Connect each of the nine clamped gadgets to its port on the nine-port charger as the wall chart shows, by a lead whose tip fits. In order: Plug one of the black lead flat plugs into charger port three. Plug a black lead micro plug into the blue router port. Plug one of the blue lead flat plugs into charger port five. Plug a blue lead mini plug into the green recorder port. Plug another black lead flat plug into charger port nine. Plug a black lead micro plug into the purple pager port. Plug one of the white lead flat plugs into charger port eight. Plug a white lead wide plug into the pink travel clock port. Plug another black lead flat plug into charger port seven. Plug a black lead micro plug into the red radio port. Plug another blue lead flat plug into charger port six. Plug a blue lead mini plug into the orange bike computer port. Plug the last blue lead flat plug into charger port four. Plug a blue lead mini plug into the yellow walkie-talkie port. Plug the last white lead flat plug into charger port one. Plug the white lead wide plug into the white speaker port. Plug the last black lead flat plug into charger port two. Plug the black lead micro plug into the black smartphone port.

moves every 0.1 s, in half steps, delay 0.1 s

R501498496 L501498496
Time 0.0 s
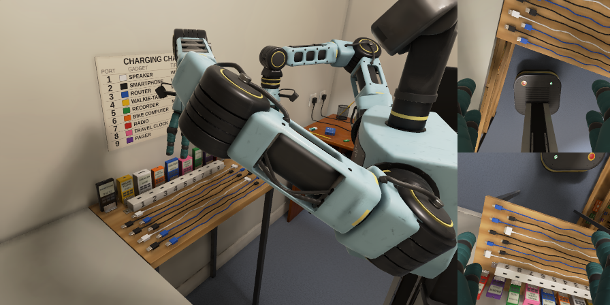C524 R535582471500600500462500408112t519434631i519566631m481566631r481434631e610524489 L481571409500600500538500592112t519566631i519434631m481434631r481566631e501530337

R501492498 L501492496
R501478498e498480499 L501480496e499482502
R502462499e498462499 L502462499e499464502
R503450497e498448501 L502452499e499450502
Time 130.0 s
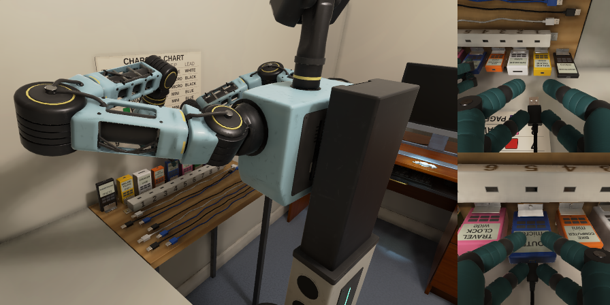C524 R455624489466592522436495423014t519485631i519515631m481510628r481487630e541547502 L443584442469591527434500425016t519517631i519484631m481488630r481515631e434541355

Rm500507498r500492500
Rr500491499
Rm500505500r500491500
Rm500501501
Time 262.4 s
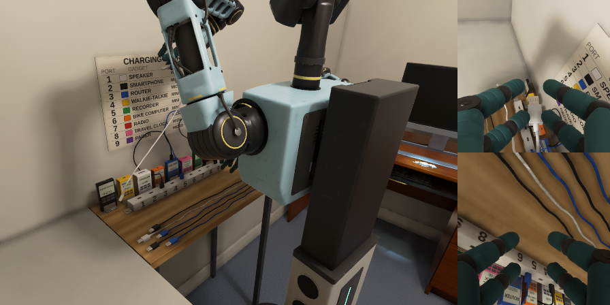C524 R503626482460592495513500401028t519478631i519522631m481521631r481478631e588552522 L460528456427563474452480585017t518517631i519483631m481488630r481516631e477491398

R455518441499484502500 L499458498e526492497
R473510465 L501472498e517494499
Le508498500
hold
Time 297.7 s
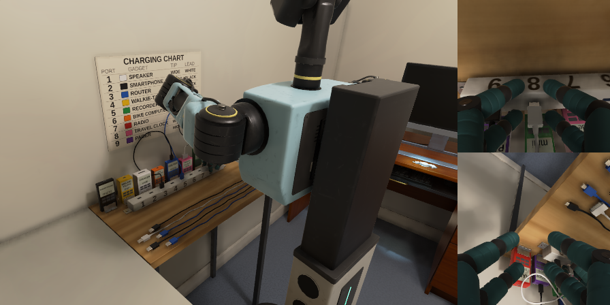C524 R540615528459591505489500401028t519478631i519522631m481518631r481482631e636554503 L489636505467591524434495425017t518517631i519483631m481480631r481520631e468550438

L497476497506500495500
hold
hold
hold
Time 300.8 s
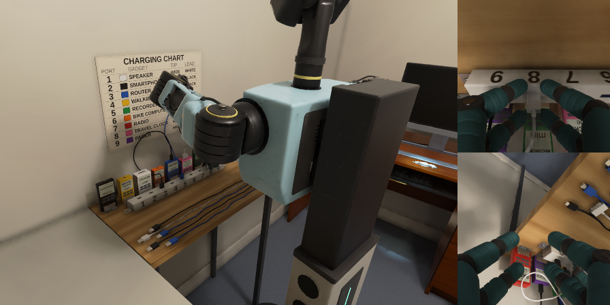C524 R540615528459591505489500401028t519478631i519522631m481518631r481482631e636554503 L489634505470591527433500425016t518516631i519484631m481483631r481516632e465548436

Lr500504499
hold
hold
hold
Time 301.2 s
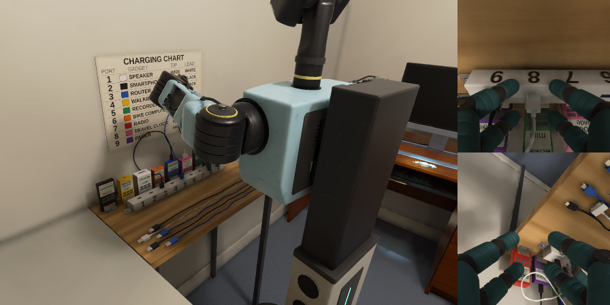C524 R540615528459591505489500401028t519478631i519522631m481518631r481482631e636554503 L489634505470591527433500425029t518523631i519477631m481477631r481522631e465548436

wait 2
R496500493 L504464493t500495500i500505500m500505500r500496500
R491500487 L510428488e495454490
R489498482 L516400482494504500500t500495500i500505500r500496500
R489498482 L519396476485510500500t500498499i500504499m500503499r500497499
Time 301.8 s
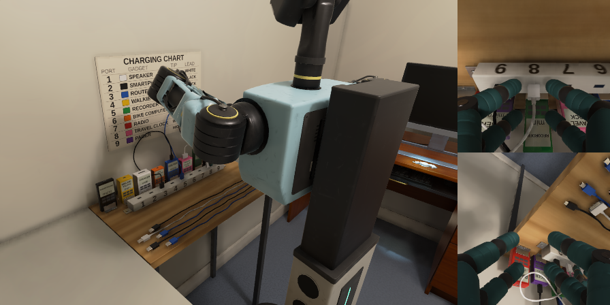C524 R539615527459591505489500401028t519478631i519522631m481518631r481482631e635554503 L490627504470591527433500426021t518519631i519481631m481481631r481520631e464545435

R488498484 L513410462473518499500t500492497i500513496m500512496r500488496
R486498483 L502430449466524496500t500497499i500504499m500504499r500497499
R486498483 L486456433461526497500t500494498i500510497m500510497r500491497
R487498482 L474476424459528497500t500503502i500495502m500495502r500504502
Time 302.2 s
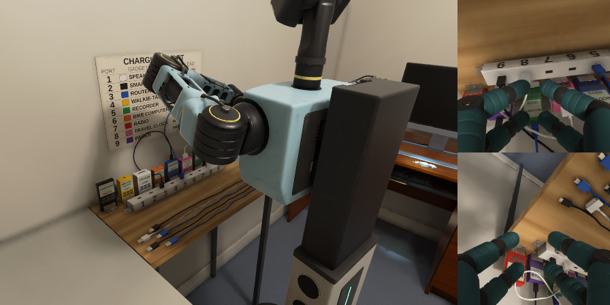C524 R537615524459591505489500401028t519478631i519522631m481518631r481482631e634554504 L492613498473595516426490434008t518513629i519489629m481488629r481513629e462537432

R487498482 L467492420459528498500m500495502
R489498482 L463500419459528498500t500504502e472496475
R488498484 L461504420459528498500i500496501e475498478
R488498484 L459508419457528498500e475502478
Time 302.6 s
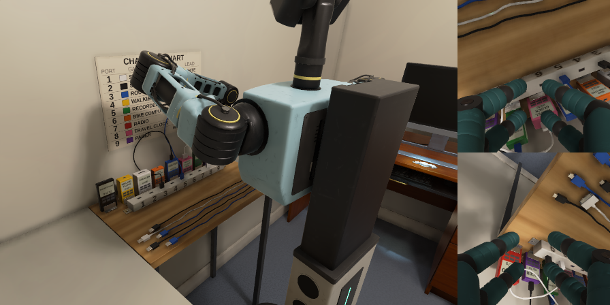C524 R535615521459591505489500401028t519478631i519522631m481518631r481482631e632554506 L485611482475597496415476454015t518516631i519484631m481484631r481516631e455535426

R487498482 L458510421457526498500e476508481
R487500482 L458512421457526498500e480510484
R487500482 L460512424459528497500
R488498484 L460514424459528497500
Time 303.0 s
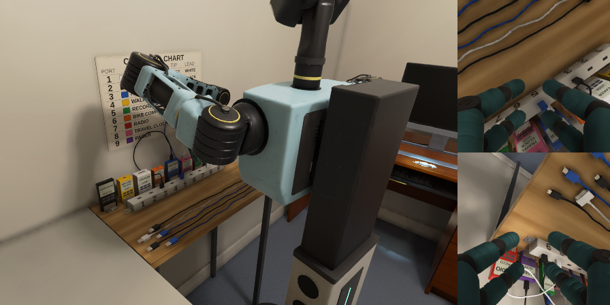C524 R533615519459591505489500401028t519478631i519522631m481518631r481482631e631554507 L479613470475594479409469472016t518516631i519484631m481484631r481516631e451536424

R488498484 L459516426459528498500
R488498484 L457516425459528498500
R489500482 L459518426459528498500
R487498482 L458518428459528498500e492510493
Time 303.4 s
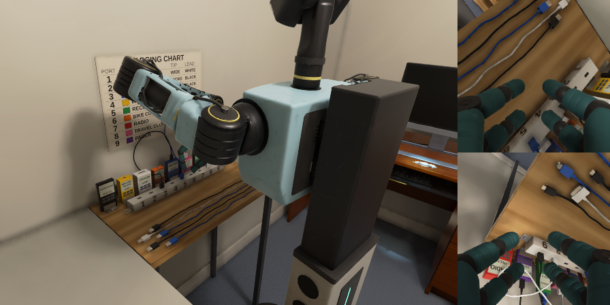C524 R531615517459591505489500401028t519478631i519522631m481518631r481482631e629554508 L472615458471588462406467496016t518516631i519483631m481484631r481516631e448538421

R487498482 L458520428459528498500
R489498482e485490510 L458520428459528498500e498508499
R489500482 L460522428459528498500e490518493
R488498484 L460524428459528497500e491522495
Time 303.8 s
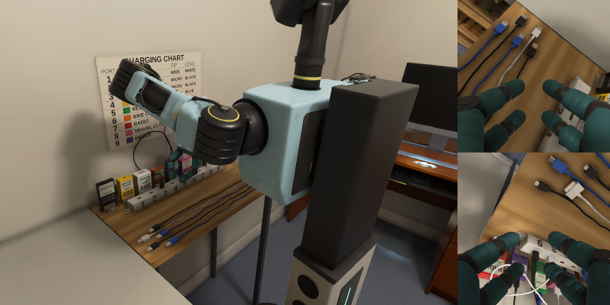C524 R528615514459591505489500401028t519478631i519522631m481518631r481482631e627553510 L464619445464577447407470520016t518516631i519483631m481484631r481516631e446539419

R486498483 L462526431459528497500e492524498
R486498483 L462528431461528499500
R489500482 L465530434461528499500
R489500482 L465532434461528499500
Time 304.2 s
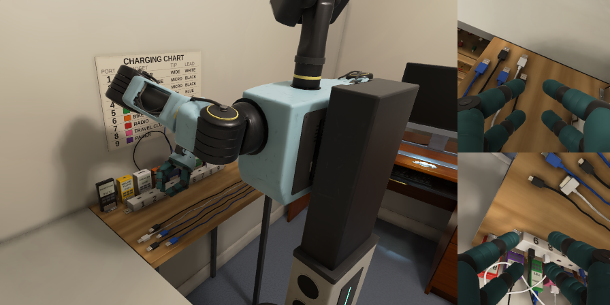C524 R526615512459591505489500401028t519478631i519522631m481518631r481482631e624552512 L457623433455564437412479541016t518516631i519483631m481484631r481516631e445543418

R489498482 L468540437461528497500
R488498484 L471546442461528497500
R486498483 L481554457463526498500
R488498484 L491554473467522499500
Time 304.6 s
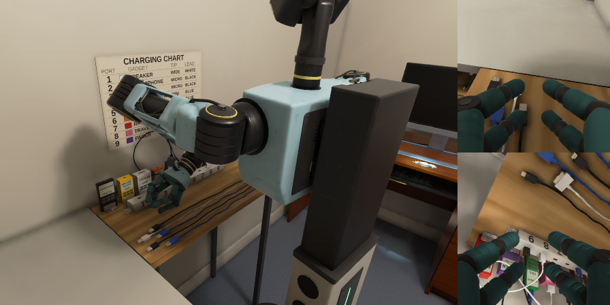C524 R524615509459591505489500401028t519478631i519522631m481518631r481482631e622551513 L451630423445549432420492559016t518516631i519483631m481484631r481516631e444549419

R491498487 L499540487480516498500
hold
R499500496
L501500498500500500500
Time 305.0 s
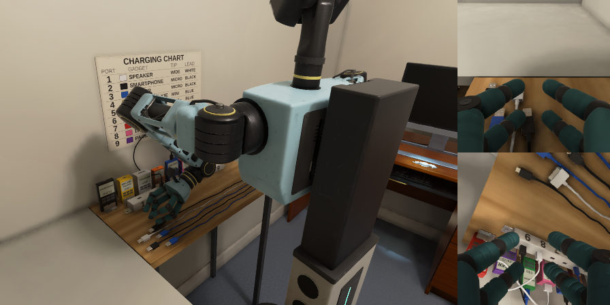C524 R522614507459591505489500401028t519478631i519522631m481518631r481482631e620551514 L451636421439541432425500566016t518516631i519483631m481484631r481516631e448557423

hold
hold
R501498498 L507504498500488500500
L512510495502478501500e503512503
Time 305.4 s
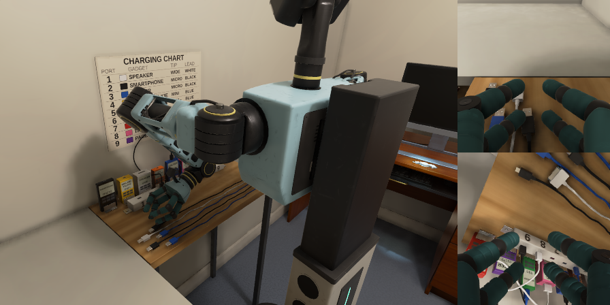C524 R522615507459591505489500401028t519478631i519522631m481518631r481482631e620551514 L451636421440540431424501565016t518516631i519483631m481484631r481516631e448557423

L510518495502480501500
L505524497
L501526498500496500500
L501526498
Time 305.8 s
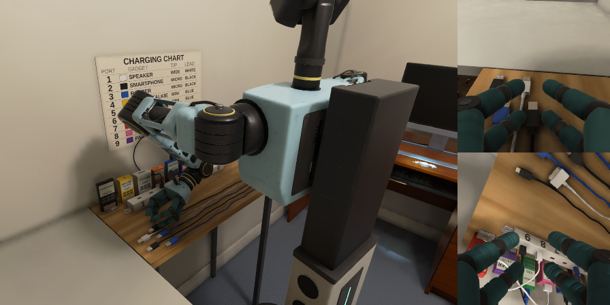C524 R523614507459591505489500401028t519478631i519522631m481518631r481482631e620551514 L453639420447540426419500558016t518516631i519483631m481484631r481516631e448559423

L501518496
L501510496
hold
Lm500498501
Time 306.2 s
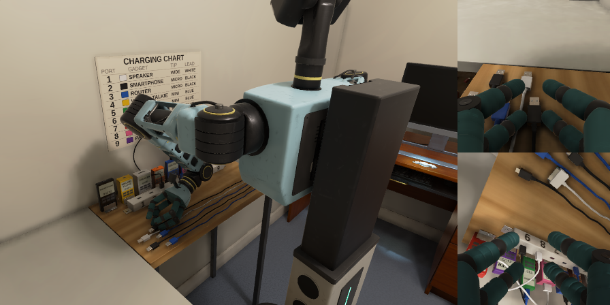C524 R523614507459591505489500401028t519478631i519522631m481518631r481482631e620551514 L453641420447540425418500558016t518516631i519483631m481485630r481517631e449562424

L498506499
Lm500497501
L498500499
L498494499m500497501
L495494503m500497502
L490496505
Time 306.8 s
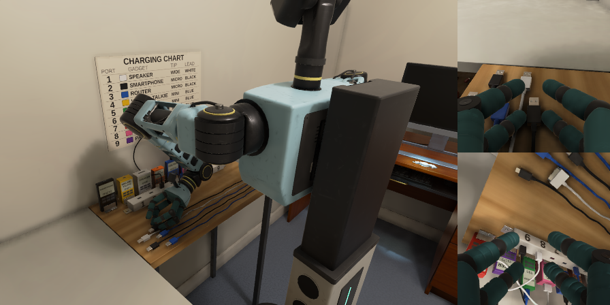C524 R522615507459591505489500401028t519478631i519522631m481518631r481482631e620551514 L452641421447540425419501558016t518516631i519483631m481484631r481517631e449561424

L488500507m500498501
L488502507
L493506504m500501500
L498510501m500502499
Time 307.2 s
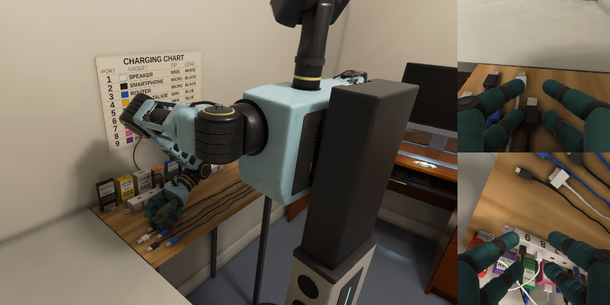C524 R523614507459591505489500401028t519478631i519522631m481518631r481482631e620551514 L451641422447540425418500558016t518516631i519483631m481480632r481517631e449561424

Lm500504499
hold
L498508499m500505499
hold
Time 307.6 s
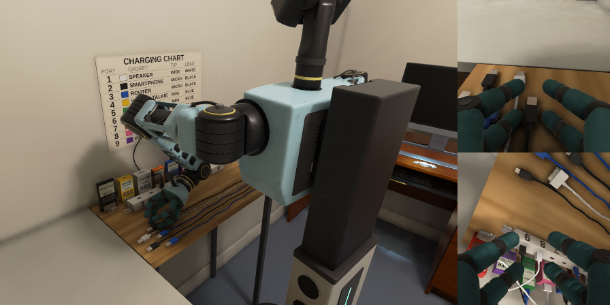C524 R523614507459591505489500401028t519478631i519522631m481518631r481482631e620551514 L451641422447540425419501558016t518516631i519483631m481480632r481517631e449562424

Lm500506498
Lm500507498
hold
Lm500508498
L503508497
L506508493m500509497
Lm500509497
Lm500508498
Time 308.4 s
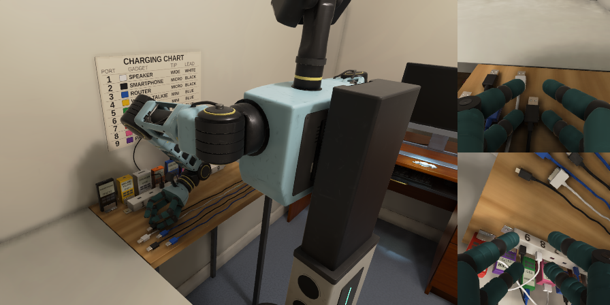C524 R523614507459591505489500401028t519478631i519522631m481518631r481482631e620551514 L451641422447540425419501558016t518516631i519483631m481482631r481517631e449562424

hold
hold
Lm500515494r500496500
Lm500516493r500484493
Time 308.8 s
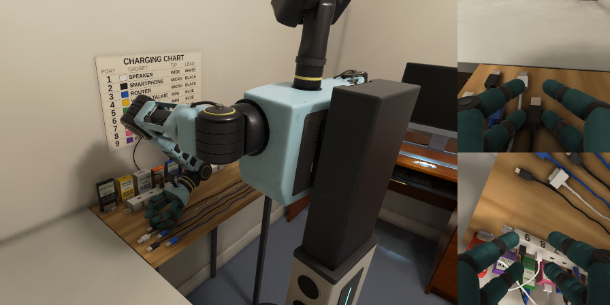C524 R523614507459591505489500401028t519478631i519522631m481518631r481482631e620551514 L451642421447540425419501558016t518516631i519483631m481484631r481517631e449562424

hold
Lm500516493r500484493
Lr500484493
hold
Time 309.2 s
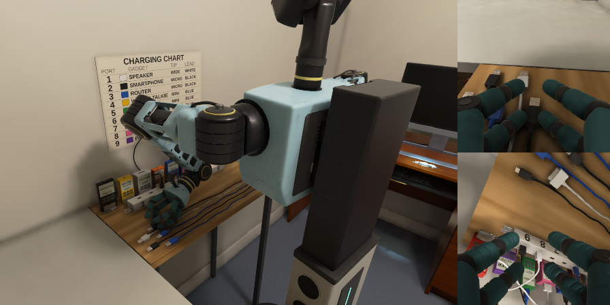C524 R523614507459591505489500401028t519478631i519522631m481518631r481482631e620551514 L451642421447540425419501558016t518516631i519483631m481485630r481512629e449562424

Lr500485493
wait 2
Rm500504500r500496500 L504474507504500501500
L510440515504502501500
Re500498500 L518404524506506500500e494428498
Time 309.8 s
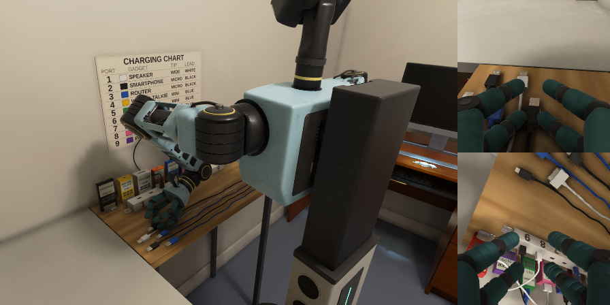C524 R523614507459591505489500401028t519478631i519522631m481519631r481481631e620551514 L452641422447540425419501558016t518516631i519483631m481485630r481512629e449562424

L527388529511512499500e500410500
L532380534513514499500e515392506
L534380539511516499500e532384511
L537382546511516499500e548382514
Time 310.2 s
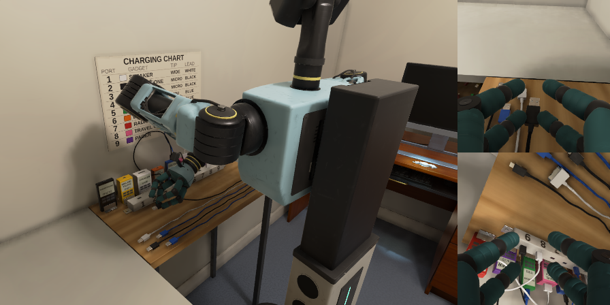C524 R523614507459591505489500401028t519478631i519522631m481522631r481478631e620551514 L455623427443545431422498563016t518516631i519483631m481485630r481512629e448547423

L538384548511516499500e556384508
L536384548511516499500e563384497
L535384544511516497500e564390487
L530382540511516497500e566390473
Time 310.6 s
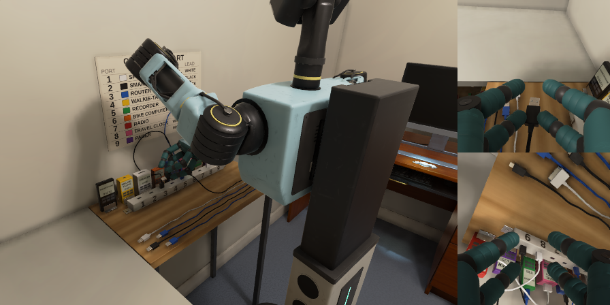C524 R523615507459591505489500401028t519478631i519522631m481522631r481478631e620551514 L461603436437550441429494570016t518516631i519483631m481485630r481512629e457526425

L525378534511516497500e566394461
L519376528511516499500e563402447
L516374523511516499500e564410437
L513372518513516499500e549426431
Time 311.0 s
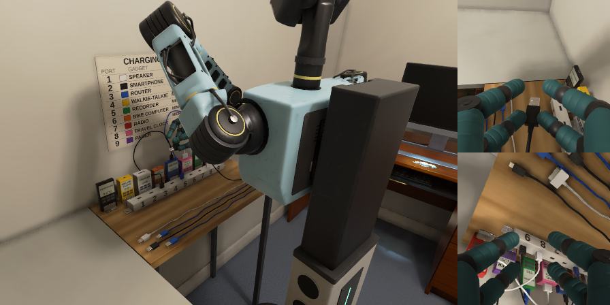C524 R523615507459591505489500401028t519478631i519522631m481522631r481478631e620551514 L466582443433555451436490576016t518516631i519483631m481485630r481512629e468507418

L510372515513516499500e528442431
L507372512513518499500e513456433
R496502491500498500500 L504376509511516499500e506466437
R480516461500490500500 L500382506511516499500e503474445
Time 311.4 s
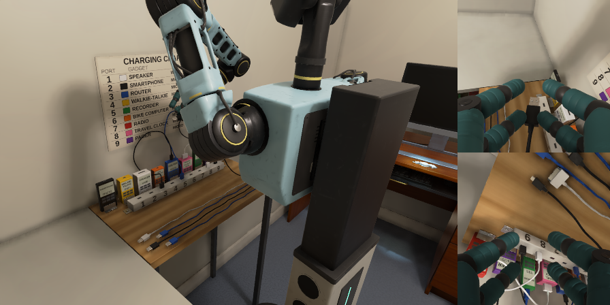C524 R523614507459591505489500401028t519478631i519522631m481522631r481478631e620551514 L468560447429559463444484582016t518516631i519483631m481485630r481512629e475496405

R463530425500482500500 L499392504509512498500e503482453
R451540396500476500500 L498404501506510500500e508484465
R450542386500474500500 L498414501e520484473
R451542380500474500500 L498422501e533482478
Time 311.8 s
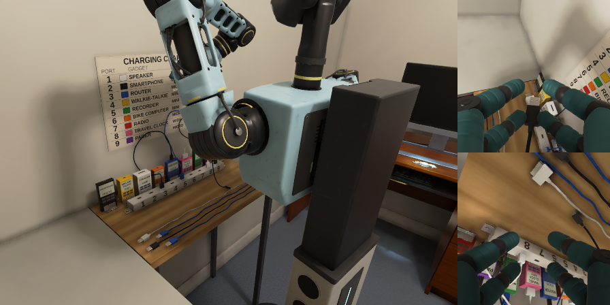C524 R517619497459591501498500400028t519478631i519522631m481522631r481478631e611551518 L469541448427562472451480585016t518516631i519483631m481485630r481512629e475492396

R456540379500474500500 L500430500e543482481
R457538381500474500500 L500438500e542484483
R459534388499476502500 L498446499e539488486
R460528407499480502500 L498452499e534490489
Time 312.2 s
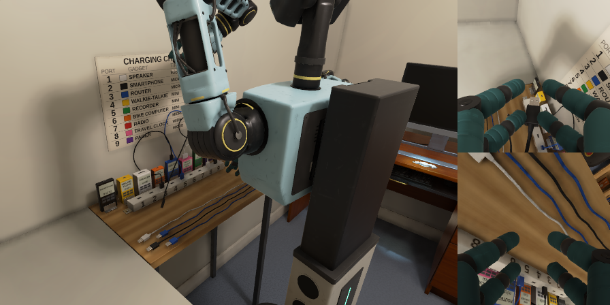C524 R508627475460591495515501401028t519478631i519522631m481522631r481478631e586555522 L469527449427563473452480585016t518516631i519483631m481485630r481512629e483488392

R464520431499484502500 L499460498e529492492
R476510460e457518492 L501472498e520496495
L501486498
hold
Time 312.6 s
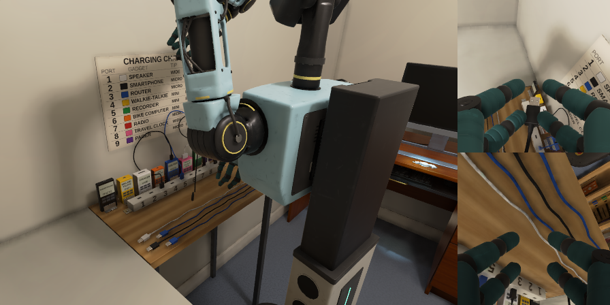C524 R502630464460591491523501403028t519478631i519522631m481522631r481478631e576559520 L468520449427562473452480585016t518516631i519483631m481485630r481512629e487487390

hold
hold
hold
hold
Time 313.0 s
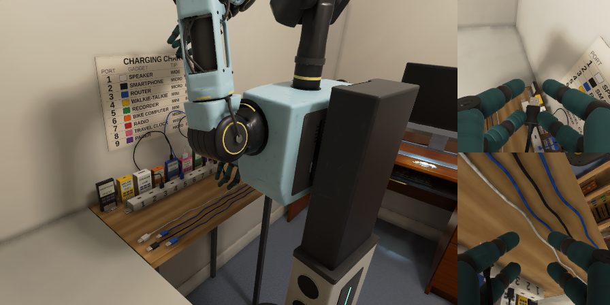C524 R502630464460591491524501403028t519478631i519522631m481522631r481478631e576559520 L468520449426562473452480585016t518516631i519483631m481485630r481512629e487487390

hold
hold
hold
hold
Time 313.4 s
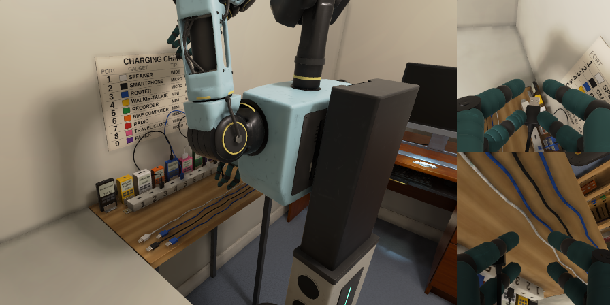C524 R502630464460591491524501403028t519478631i519522631m481522631r481478631e576559520 L468520449426562473452480585016t518516631i519483631m481485630r481512629e487487390

hold
hold
hold
hold
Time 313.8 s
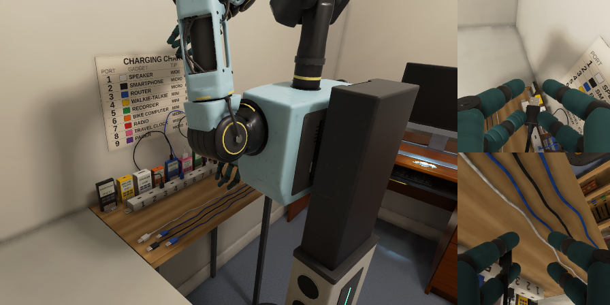C524 R502630464460591491524501403028t519478631i519522631m481522631r481478631e576559520 L468520449426562473452480585016t518516631i519483631m481485630r481512629e487487390

hold
hold
hold
hold
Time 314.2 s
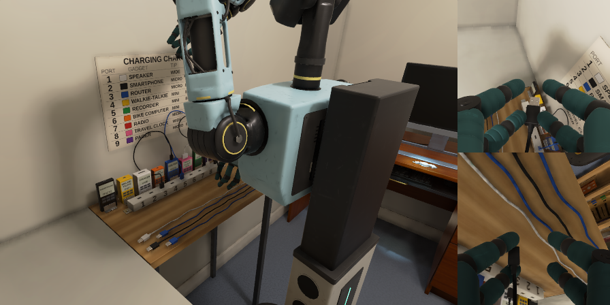C524 R502630464460591491524501403028t519478631i519522631m481522631r481478631e576559520 L468520449426562473452480585016t518516631i519483631m481485630r481512629e487487390

hold
hold
hold
hold
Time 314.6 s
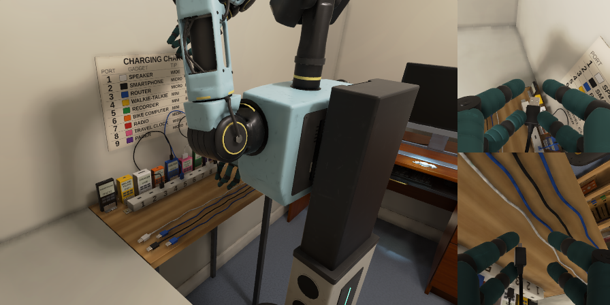C524 R502630464460591491524501403028t519478631i519522631m481522631r481478631e576559520 L468520449426562473452480585016t518516631i519483631m481485630r481512629e487487390

hold
hold
hold
hold
